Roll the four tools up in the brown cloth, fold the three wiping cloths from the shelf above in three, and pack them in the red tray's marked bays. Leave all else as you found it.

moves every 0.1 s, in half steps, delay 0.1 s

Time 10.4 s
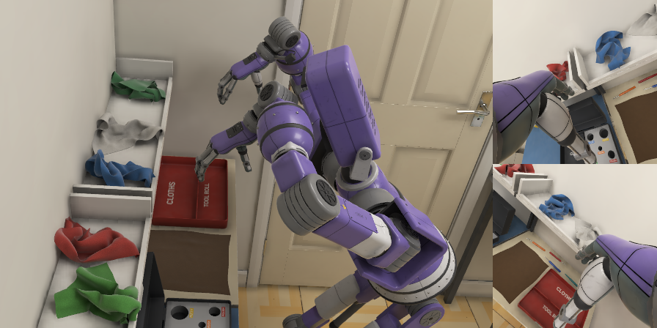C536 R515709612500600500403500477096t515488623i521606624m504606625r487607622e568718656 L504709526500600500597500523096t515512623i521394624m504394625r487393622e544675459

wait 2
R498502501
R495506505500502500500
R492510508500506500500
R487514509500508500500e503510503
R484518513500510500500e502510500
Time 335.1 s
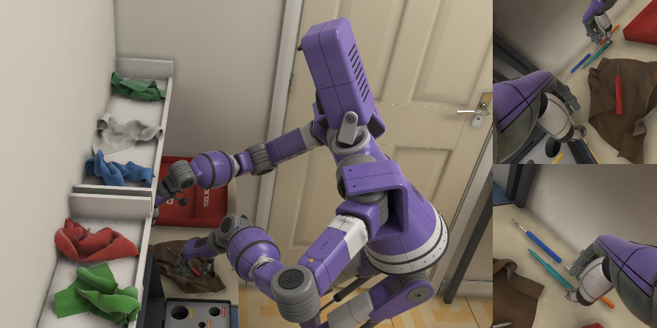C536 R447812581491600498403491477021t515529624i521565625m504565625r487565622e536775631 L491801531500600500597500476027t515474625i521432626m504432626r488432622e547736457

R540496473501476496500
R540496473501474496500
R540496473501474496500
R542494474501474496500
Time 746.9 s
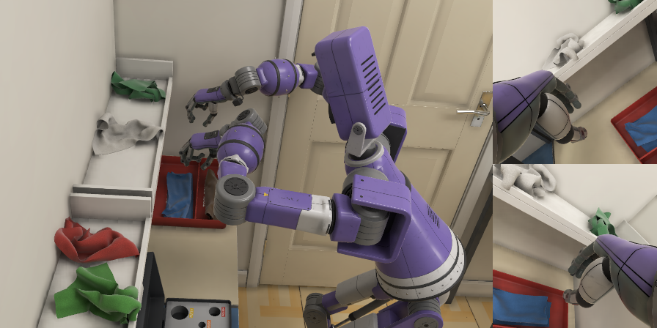C536 R484750646480598505405479522028t515525624i524569626m507568625r490540566e584718674 L485751590476597503597524491033t515477625i524429625m506429626r490460566e511719511

R480416472502500507500 L482412473499498506500
R476418471502500507500e465466483 L478416474500498506500e501478488
R476420471502500509500e468464481 L475418475e509456482
R478428474 L477428478501498504500
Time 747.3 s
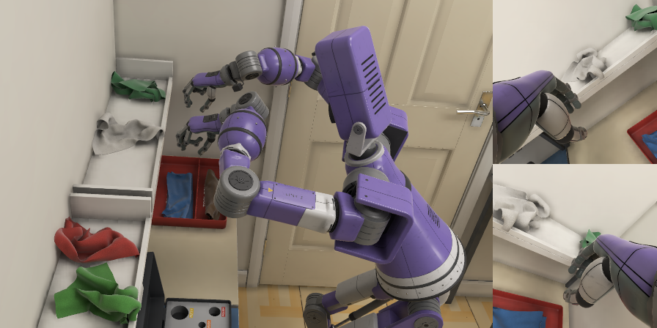C536 R481733640475597506406474523028t515525624i524569626m507568625r490540566e578712671 L482733584472596502596528493033t515477625i524429625m506429626r490460566e512710507

R483440479500500506500 L480436480
R487454486 L485454486499500504500
R490470491501500504500 L488466491
R493484494501500502500 L495484497
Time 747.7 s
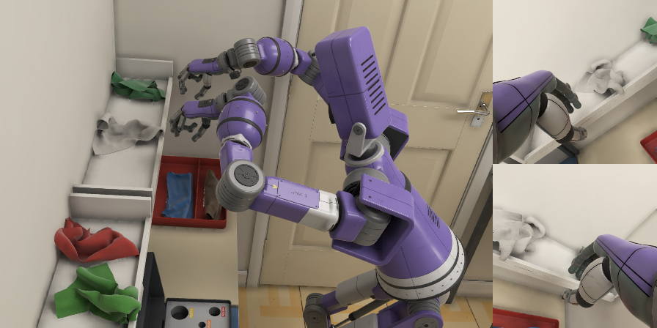C536 R477720636471596506407470523028t515525624i524569626m507568625r490540566e573707668 L478720580470595502595530493033t515477625i524429625m506429626r490460566e514702504

hold
hold
hold
Rt500494500i500505500m500506500 L503506495504500499500t500499499i500501500m500501499
Rt500493500i500506500m500507500 L505512489507502498500
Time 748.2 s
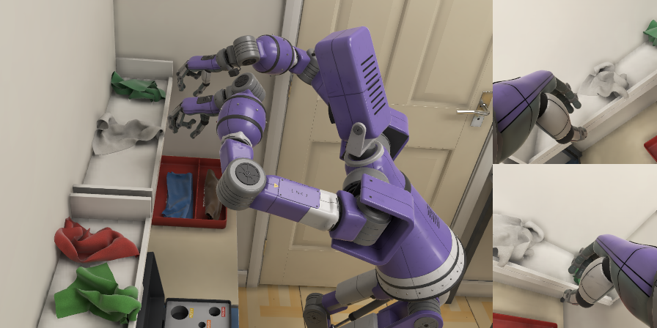C536 R476718635470595507408469523028t515525624i524569626m507568625r490540566e571706667 L477718579469595502595531493033t515477625i524429625m506429626r490460566e514702504

L507520481509504496500t500499500m500501500
L510526476512504495500
L513530472516506494500
L514532470518506492500
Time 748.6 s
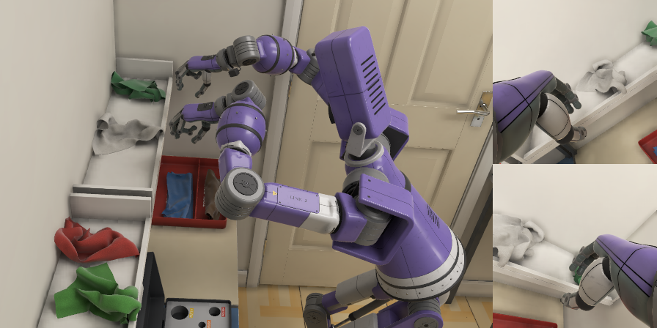C536 R476718635470595507408469522041t515519624i524574626m507575625r490540566e572706667 L479722576471595508595529493031t515476624i524430625m506430625r490460566e513706498

L514534469518506492500
R500500498 L514534469517506492500
R499500496 L514534470517508492500e512536437
R496502491500498500500 L514536470518508492500e516536436
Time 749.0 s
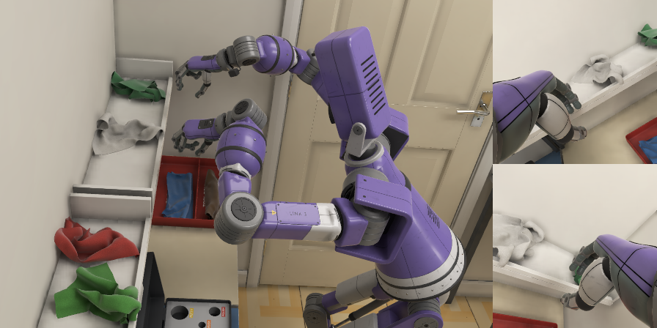C536 R476718635470595507408469522041t515519624i524575626m507575625r490540566e572706667 L482728571477595522596525492031t515476625i524430625m506430625r490460566e514714486

R491502485 L514536469518506492500
R490504481500496498500 L514534469518506492500
R489504477500496498500 L512536470517506492500
R488504474500496498500 L511536472517506492500
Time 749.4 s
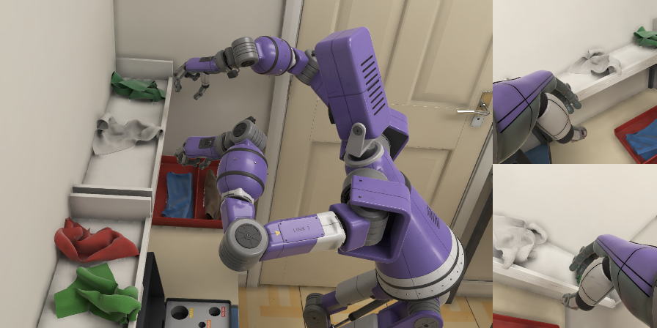C536 R474718633470595507407470521041t515519624i524575626m507575625r490540566e570706666 L485735565483592535597521491031t515476625i524430625m506430625r490460566e518722474

R487504472500496498500 L511538474519506490500
R488504474500496498500 L508540475518506492500
R488506474499496498500e485492488 L506542477518506492500
R486506474498496500500 L504542476520504493500
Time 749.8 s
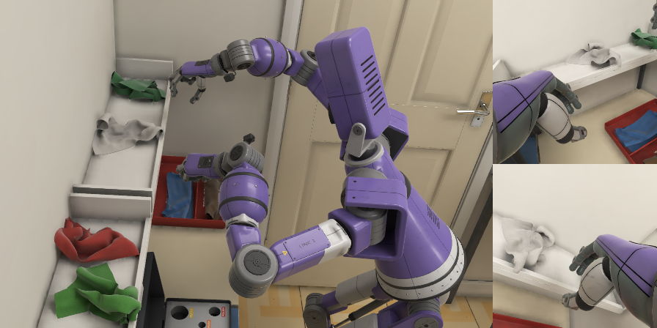C536 R472719627472596506406471518041t515519624i524575626m507575625r490540566e566706663 L487743560490588547598517489031t515476625i524430625m506430625r490460566e524729463

R487504472500494500500 L504542478520504493500
R487506472500494498500 L503544480518504492500
R488504474500496498500 L503544480519504490500
R488506474499496498500 L503544480521504491500
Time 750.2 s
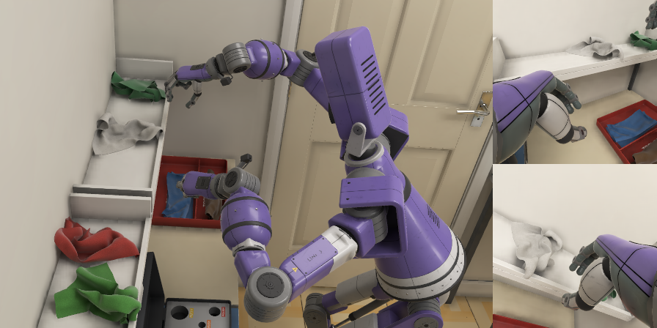C536 R469720622472596505405472515041t515519624i524575626m507575625r490540566e562705661 L488751556496581558598513488031t515476625i524430625m506430625r490460566e532736453

R488506474499496498500 L503544480520504493500
R486508474500496498500 L503542480518504492500
R486510476500496498500 L501544480518504492500e536504472
R486510476500494498500 L501544480520502493500
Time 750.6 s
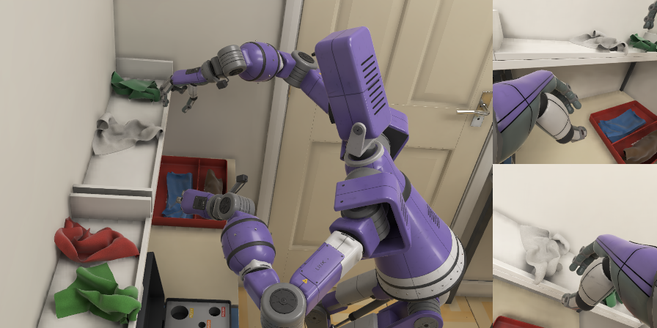C536 R467722616474596504404474512041t515519624i524575626m507575625r490540566e559705658 L489760552503572569599509487031t515476625i524430625m506430625r490460566e540739446

R486510476 L503544480520502493500
R486512476500496498500 L503544480518504492500
R485514478499496498500 L503544480518504492500
R485516480499496498500 L503544482518504492500
